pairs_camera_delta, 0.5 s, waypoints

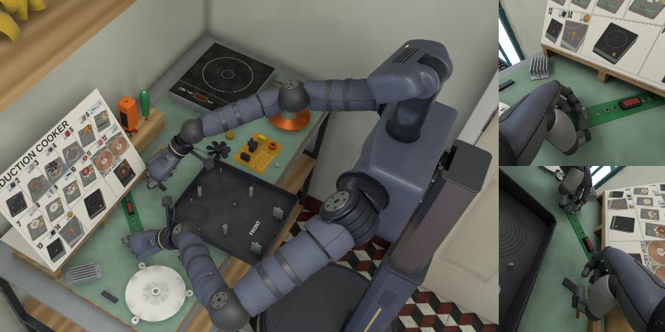R -278 51 1696, -27 44 86, -69 53 -49, 6, tips 18 32 106, 18 62 108, 6 44 74, -10 40 66, -21 39 60. L -326 206 1604, -29 4 96, 92 -26 29, 3, tips 17 -33 107, 18 -58 108, 6 -45 62, -10 -43 56, -22 -42 51. Base. Camera 2253, 8 -61 -79

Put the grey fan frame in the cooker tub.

R: position x=-1 y=+10 z=+13 rotation rx=+0.0 ry=+0.0 rz=+0.1 grip=+1 thumb thumb_x=+0 thumb_y=+0 thumb_z=+0 index index_x=+0 index_y=+0 index_z=+0 middle middle_x=+0 middle_y=+0 middle_z=+0 ring ring_x=+0 ring_y=+0 ring_z=+0 little little_x=+0 little_y=+0 little_z=+0 | L: position x=+0 y=+0 z=+0 rotation rx=+0.1 ry=+0.4 rz=+0.8 grip=-3 thumb thumb_x=+1 thumb_y=-6 thumb_z=-3 index index_x=+2 index_y=+8 index_z=-5 middle middle_x=+0 middle_y=+0 middle_z=+0 ring ring_x=+0 ring_y=+0 ring_z=-1 little little_x=+0 little_y=+0 little_z=+0 | base forward=+0 left=+0 turn_left=+0.0
